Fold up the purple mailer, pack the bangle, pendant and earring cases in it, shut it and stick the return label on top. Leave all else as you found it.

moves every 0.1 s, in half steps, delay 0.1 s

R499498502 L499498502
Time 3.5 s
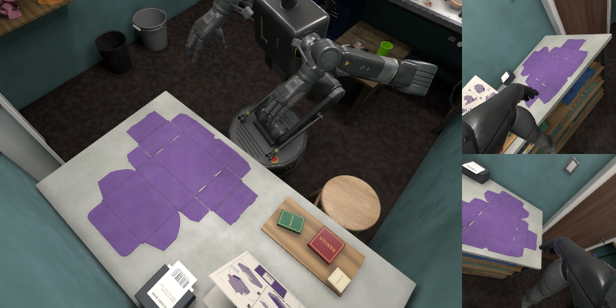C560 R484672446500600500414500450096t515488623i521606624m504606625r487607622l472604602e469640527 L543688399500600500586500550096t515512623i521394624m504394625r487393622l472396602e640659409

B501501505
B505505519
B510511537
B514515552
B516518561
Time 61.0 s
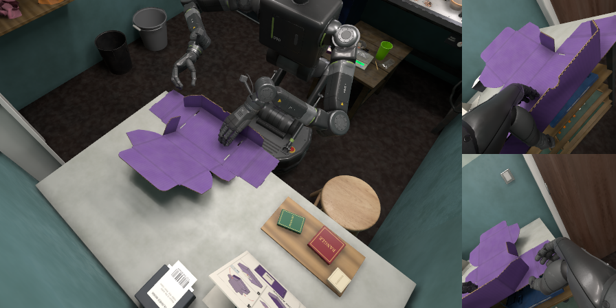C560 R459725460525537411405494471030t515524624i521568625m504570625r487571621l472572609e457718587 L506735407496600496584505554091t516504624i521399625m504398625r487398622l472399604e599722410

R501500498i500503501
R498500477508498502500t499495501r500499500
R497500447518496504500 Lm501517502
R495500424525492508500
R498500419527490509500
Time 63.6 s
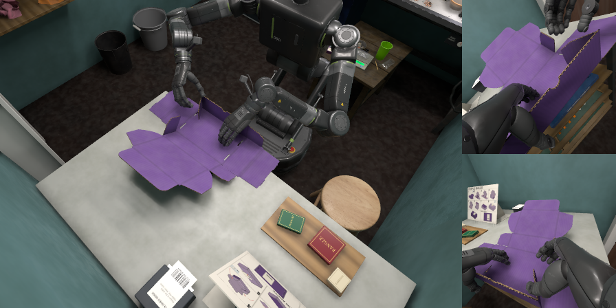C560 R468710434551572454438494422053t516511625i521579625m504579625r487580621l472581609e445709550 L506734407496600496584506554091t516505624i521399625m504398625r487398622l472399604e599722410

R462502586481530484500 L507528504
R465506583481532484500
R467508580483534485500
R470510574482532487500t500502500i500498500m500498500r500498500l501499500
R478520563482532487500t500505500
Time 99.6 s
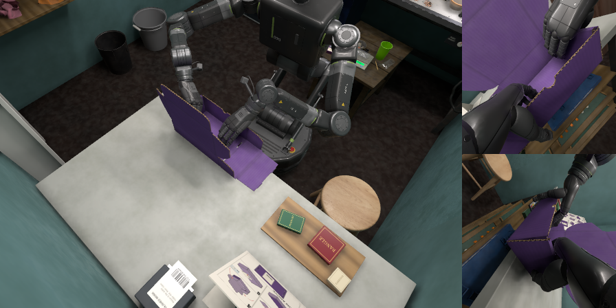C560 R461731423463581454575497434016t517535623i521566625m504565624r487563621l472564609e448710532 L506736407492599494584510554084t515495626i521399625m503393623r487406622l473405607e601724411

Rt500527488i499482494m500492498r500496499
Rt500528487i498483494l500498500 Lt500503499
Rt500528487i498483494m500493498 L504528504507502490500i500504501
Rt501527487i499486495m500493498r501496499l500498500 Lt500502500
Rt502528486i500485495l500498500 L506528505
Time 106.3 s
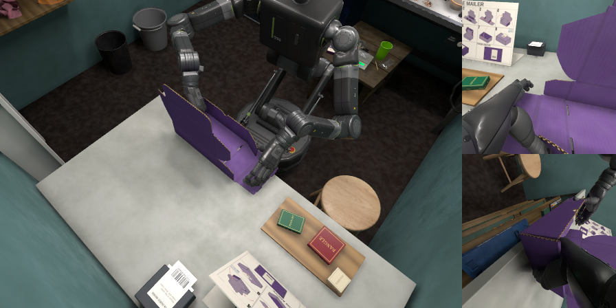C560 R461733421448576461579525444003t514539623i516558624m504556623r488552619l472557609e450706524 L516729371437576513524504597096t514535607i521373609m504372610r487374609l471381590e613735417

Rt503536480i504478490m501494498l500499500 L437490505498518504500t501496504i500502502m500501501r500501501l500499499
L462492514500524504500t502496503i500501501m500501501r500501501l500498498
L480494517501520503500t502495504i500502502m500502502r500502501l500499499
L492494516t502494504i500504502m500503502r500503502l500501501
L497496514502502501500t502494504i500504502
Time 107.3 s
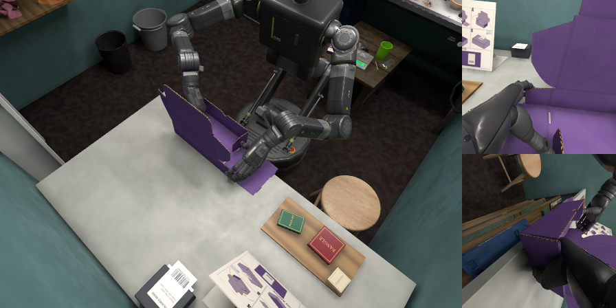C560 R461733421448576461579525444003t514539623i516558624m504556623r488552619l472556609e450706523 L507727376437575520535503594096t513520617i521382615m504379614r488380613l472384593e608734416

L510498512501490498500t502495503i500504502m500503502r500501501l500501501
L510496512501490498500t502492503i499506503m500505503r500503502l500503503
L508498511501490498500t502491503i499507503m500505503r500504503l500504503
L507498512501492498500t502490503i499507504m500505503r500504503l500504503
L507498512501492498500t501491502i500506503m500504502r500503502
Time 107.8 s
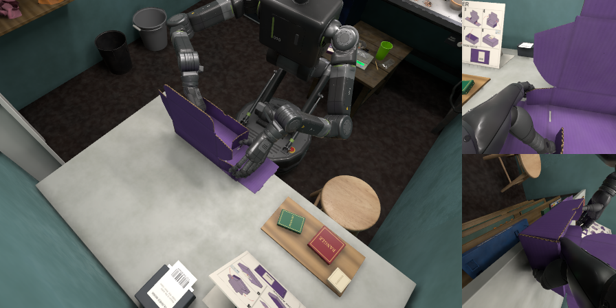C560 R461733421448576461579525444003t514539623i516558624m504556623r488552619l472556609e450706524 L509726378437576516527502596096t515508622i521388618m504385618r488384616l472388597e609735417

L506498514t501491502i500507503m500504502r500503502l500502502
Rt503536479i503477489m500494497l500501500 L505498513t501491501i500507503m500504502r500503502l500503502
L502498514t501492502i499508504m500505503r500504502l500504503
L499498515500504500500t501492501i499508504m500505503r500504502l500503502
Rt501536479i500479490 L496498518499508502500t501492500i500508503m500505502r500504502l500503502
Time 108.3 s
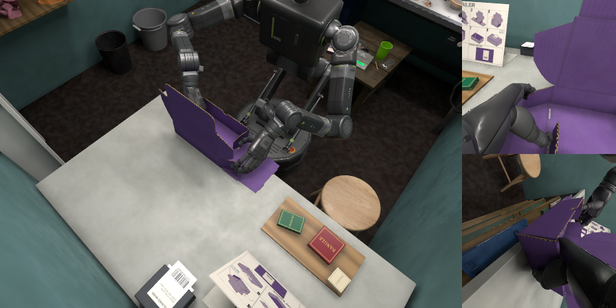C560 R461733420448576461579525444003t516538623i521558624m504555623r488552619l472557609e450706524 L510726380437576515526502597084t515494625i520397623m504392622r488389620l472392600e609736417

L496498518501512503500t501485501i500514505m500511504r500507502l500505504e508498497
L492498521501516503500t501478499i500522503m500519502r500512501l500509505
L488498523501524503500t502477497i500524501m500520501r500515501l501512506
Ri502478490l500499500 L482500527501530503500t502483497i500519499m500514500r500515500l501512505
L477498524501536503500t502487494i500518496m500514499r500513500l500509503
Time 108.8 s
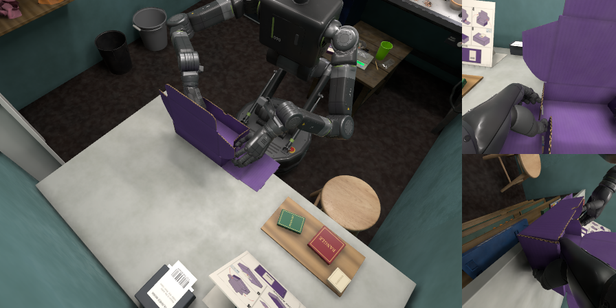C560 R461733421448576461579525444003t514539623i519558624m504556623r488553619l472557609e450706524 L508726386439575526541502591032t516466623i520422626m504415625r488407622l473409608e610735417

L475496523501534503500t501494496i501511497m500509499l499502500
Ri499480491l500501500 L476496522502526501500t500510501i501498500m500501500r500503500
L480498519500516500500t499521505i501492502m500499501r500506500l499502499
L481498515500510500500t498529505i500485502m500493502r500501500l500503500
Rt500536479i500479490l500499500 L485500513t499518503i500493501m500500501r500505500l500505499
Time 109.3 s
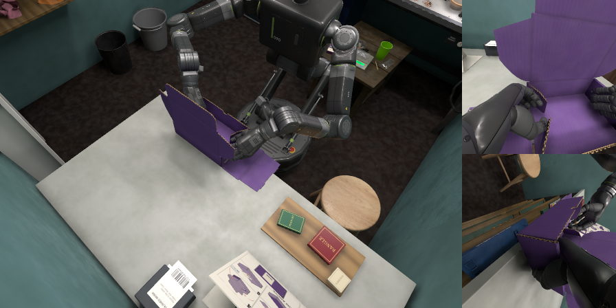C560 R461733421448576460579525444003t515538623i519558624m504555623r488552619l472557609e450706524 L503726391445574538558502581041t515478624i521424626m504420625r488418621l473417610e607733416

L488498512501502498500t499518500i500490500m500496500r500498500l500496499
L490498511501502498500t500510500i500496500m500500499r500501500l499498499
L490498511t500513499i501491499m500494500r500494500l500493499
L491498509500502500500t501508499i501494499m500496500r500496500l500496500
L491498509t501512499i501489499m500492500r500491500l500493499
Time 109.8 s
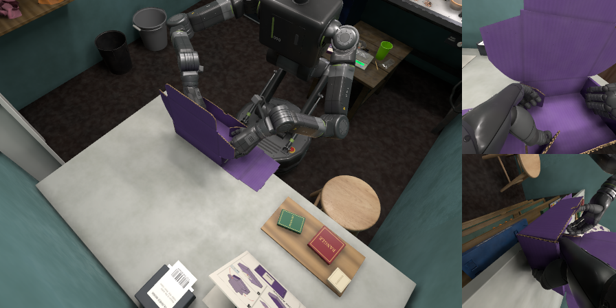C560 R461733420448576460579525444003t515538623i520558624m504555623r488552619l473556609e450706524 L500726393446574539560501580068t514497624i521413625m504415625r488414622l472412609e604733416

L492498507t502515498i500484499m500488500r500488500l500492497
Lt502519497i500479497m500484500r500485500l500489495
Lt502516496i500484497m500487500r500488500l500490495
Lt501511496i500490497m500493500l500494497
Lt500504499m500499500l500495497
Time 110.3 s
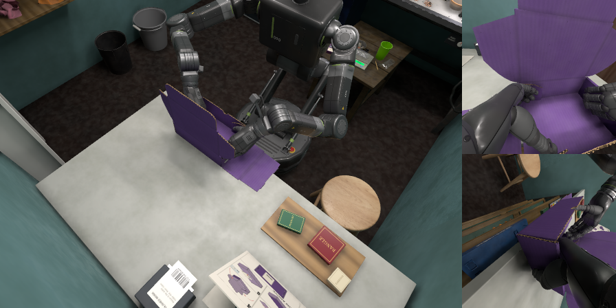C560 R461733420448576460579524444003t515538623i520558624m504555623r488552619l473556609e450706524 L499726394446574539560501580096t516515621i521392623m504397625r488396622l472399604e603733416

Lt500484504i500507502m500505500l500499500
Lt500465505i499517504m500510501
L504498502t501454502i499523505m500512501
Lt501468501i499518504m500506501
Lt500494501i500505502m500499500
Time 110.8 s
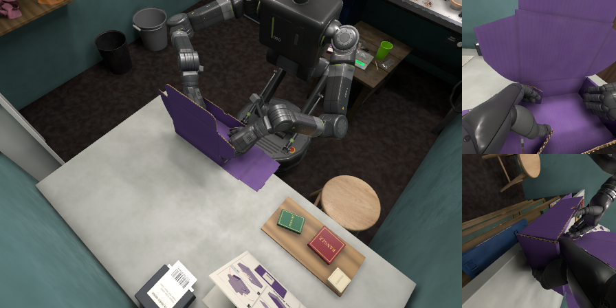C560 R461733421448576460579525444003t515538623i520558624m504555623r488552619l473556609e450706524 L499726394446574539560501580047t516472626i520413628m504409626r488396622l472398603e603733416

L501498503t499516501i500495499m500494499
Lt499525500i501489498m500492499
Lt499523499i501489498m500493499
Lt500517499i501489498m500494500
Lt500511498i500492498
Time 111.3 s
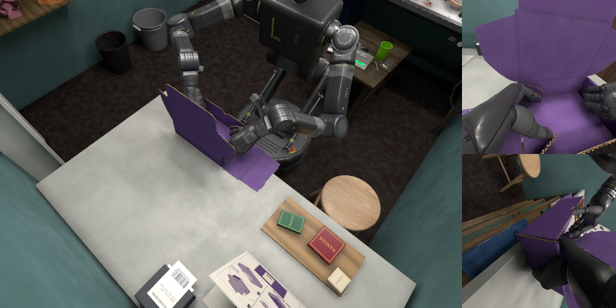C560 R461733421448576460579524444003t515538623i520558624m504555623r488552619l473556609e450706524 L499726394446574539560501580080t515497627i521404627m504401626r488396622l472398603e603733416

Lt500508499m500496500
Lt500506498i500497499
L500496500t500500499i500501500m500502500r500504500l500502501
L502492501t500491501i500505500m500504499
Rt499536479m501495498r501498500l500501500 L503486499t500479501i500511500m500509499r500505500l500504502
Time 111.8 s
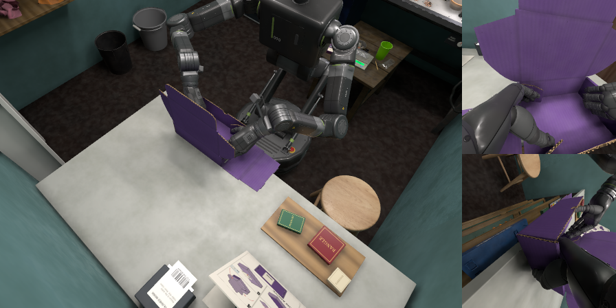C560 R461733420448576460579524444003t515538623i520558624m504555623r488552619l473556609e450706524 L499726394446574539560501580081t515500625i521406627m504402626r488399622l472399604e603733416

L505476498t501469499i500515500m501510500
L507466495t501476498i500511499m501507500
L512454493t501494500i500501500m501500500l500499500
L521444490t500509500i500499499m500503500r500509500l500507503
L543438486501498503500t499522500i500493498m500499500r500508500l500507503
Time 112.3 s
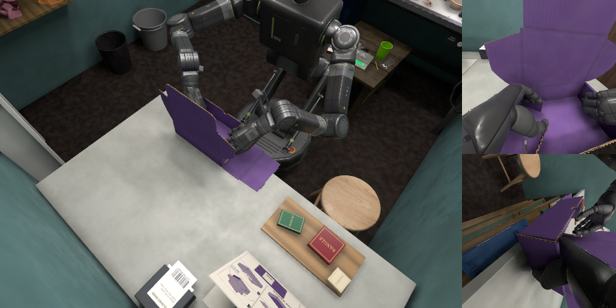C560 R461733420448576460579524444003t515538623i520558624m504556623r488552620l473557609e450706524 L502717392446574540560501580047t516476625i521418627m504411625r488404622l472403606e603729413

L566442479502496505500t499513499i500499498m500506500r500512500l500509503
L580462484503490508500t499512499i500495499m500499500r500502500l500501500
L579482490503486513500
L576498495506484514500t500508500i500493500m500493500r500494500l499493498
L572502495505484516500t500502500i500499500m500499500r500499500l499496499
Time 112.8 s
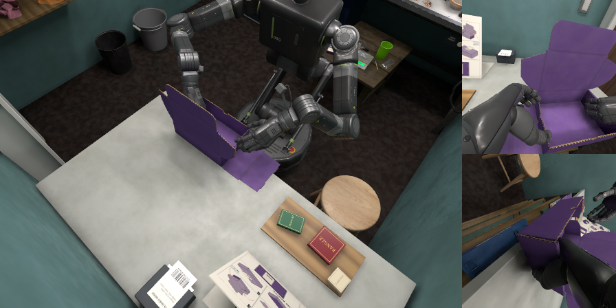C560 R461733420448576460579525444003t515538623i520558624m504556623r488552620l473557609e450706524 L519709389437569536552504585069t515495624i521411626m504411626r488410622l473412609e617730414

L569504496505482516500
L569506496505482516500i500501500l500502501
L570506499505482516500r500505500l500504501
L568506498505484516500t501491500i500504500m500502499r500506500l500505500
L563508500505482516500t500499500i500501500m500502500r500501500l500500499
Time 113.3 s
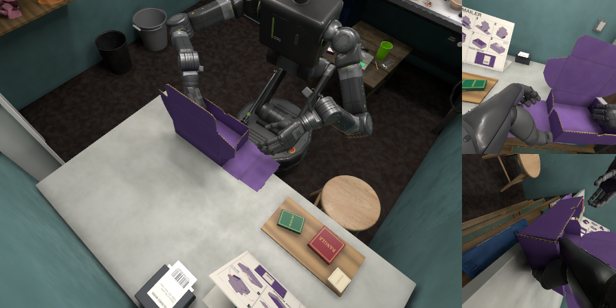C560 R461733420448576460579525444003t515538623i520558624m504556623r488552620l473557609e450706524 L535710388423557528538506592067t515493624i521412626m504412625r488414622l472414610e635738422

L555512501505482513500t500495500i500506500m500507500r500504500l500503500
Rr500497499l500499500 L542520505505482513500t500496500m500505500r500505500l500505500
L528528507504482515500t500494500i500509500m500506500r500507500l500506500
L510540512504482515500t500491500i500510500m500505500l500504500
L497548514504480515500t500495500i500506500m500507500r500506500l500505500
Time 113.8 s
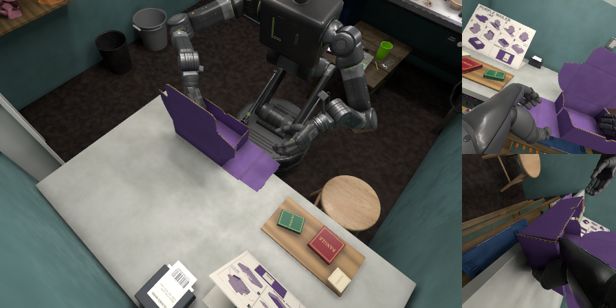C560 R461733420448576460579525444003t515538623i520558624m504556623r488552620l473556609e450706524 L544716388413546517522507597049t515485625i521422626m504420625r488421622l472419609e643747436

L489550517502480514500t500491500i500506500m500507500l500505500
L489548517502480514500t500497500i500505500r500505500l500505500
L493534514t500496500m500505500r500505500l500504500
Lt500494499i500504499m500502500l500503500
L499500502500498500500t501484496i500508498m500504499
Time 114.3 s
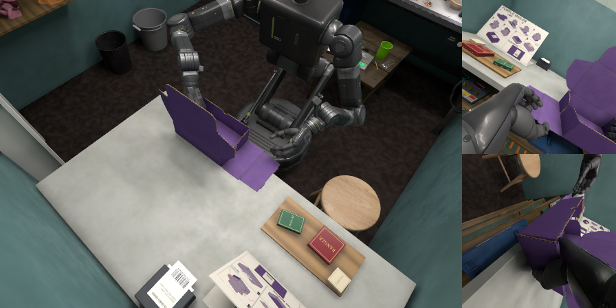C560 R461733420448576460579525444003t515538623i520558624m504556623r488552620l473556609e450706524 L542725391408538506509507599033t515477624i521430625m504429625r488428622l472427609e640757449

Lt500499500i500501500m499500500
L499498502i500498501m500501500
hold
L500510504500496504500t500500501i500502500m500504500r500504500l500504500
L499534511504488511500t500493499i500504499m500501500
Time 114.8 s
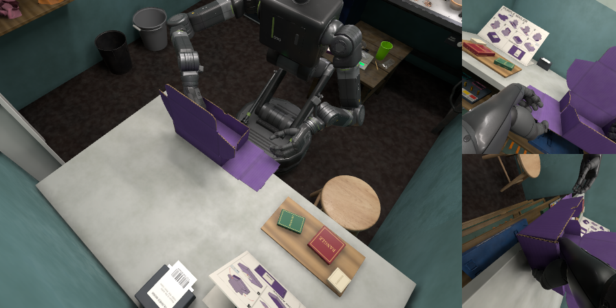C560 R461733420448576460579525444003t515538623i520558624m504556623r488552620l473556609e450706524 L542726391407537505508507599029t515475624i521431626m504431625r488430622l472428609e639758450

L498556517507480517500t500499500i500502500m500501500r500502500l500501500
L498564521507476521500t500496500i500504500m500505500r499505500l500505500
L494566517507476521500t500497500m500505500r499506500
L486566506505478521500t500496500i500505500m500505500l500505500e467524589
L472556488504484515500t500496500i500505500m500505500r500504500l501505500e476510539
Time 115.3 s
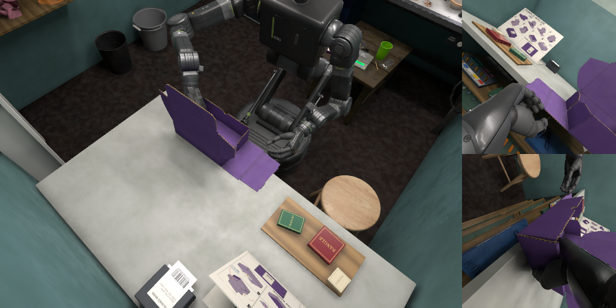C560 R461733421448576460579525444003t515538623i520558624m504556623r488552620l473556609e450706524 L541739393403523491491501600018t515469624i521437625m504436625r487437622l472434609e633766471

L462534468500490509500t500498500i500502500m500502500e478502485
L462498459496496503500t501489497i500506498m500503499e473498455
L475458470492500498500t500499500i500501500m500501500
L487430487488504492500t499503501i500498501m500500501r500499500l500498500
L493420496487506482500i501495501
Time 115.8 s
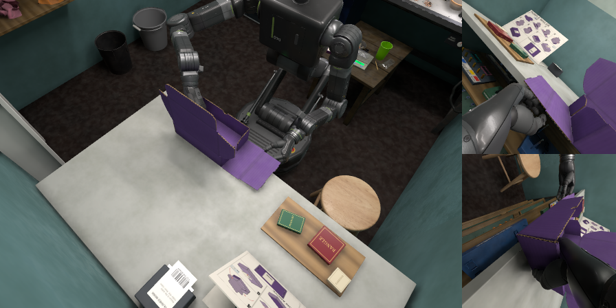C560 R461733420448576460579525444003t515538623i520558624m504556623r488552620l473556609e450706524 L534740386403518485486503599007t516463623i521442625m504440625r487440622l473439609e627767470

L489426499486508473500t500507500i501492500m500495500r500495500l500494500
L483438498487508467500i501493500
L478450500488510465500i500494500
L478460500490510466500t502507500i500494500m500495500r500495500l500495500
Rt498536480i500478490l500501500 L476468499489512468500t502508501i500497500m500495500r500495500l500495500
